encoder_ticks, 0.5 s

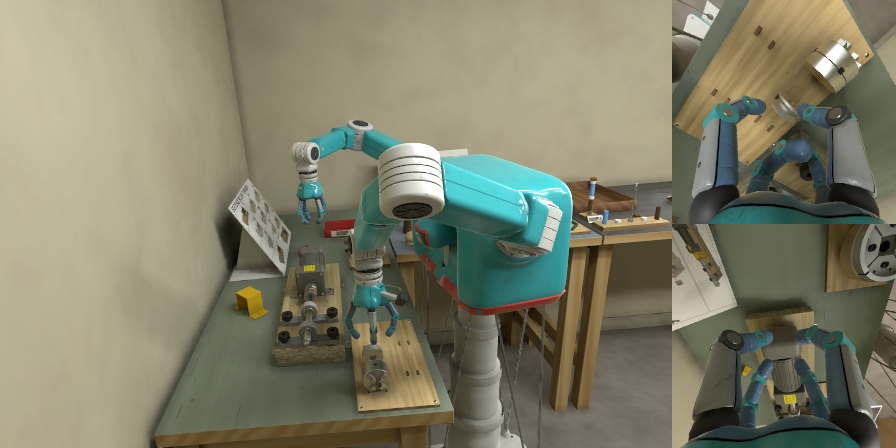R joints 95 84 -82 114 -72 87 110, 404 -335 200, -1 0 -100, -49 87 0, 38, tips 0 -26 123, 26 0 123, 0 26 123, -26 0 123. L joints 115 48 -116 128 -82 54 172, 335 162 80, 1 7 -100, 16 99 7, 0, tips 0 28 123, 35 0 123, 0 17 79, -35 0 123. Torso joints 458. Base. Camera 501 958 634, -12 -93 -33, -98 16 -8
3129,3005,1110,3350,1225,3034,3298,38,0,-26,123,26,0,123,0,26,123,-26,0,123,3359,2593,728,3500,1118,2665,4007,0,0,28,123,35,0,123,0,17,79,-35,0,123,458,0,0,2048

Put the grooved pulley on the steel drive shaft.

3129,3004,1110,3350,1225,3034,3299,38,0,-26,123,26,0,123,0,26,123,-26,0,123,3396,2578,681,3496,1141,2621,3996,0,0,29,123,34,0,123,0,17,80,-35,0,123,459,0,0,2048
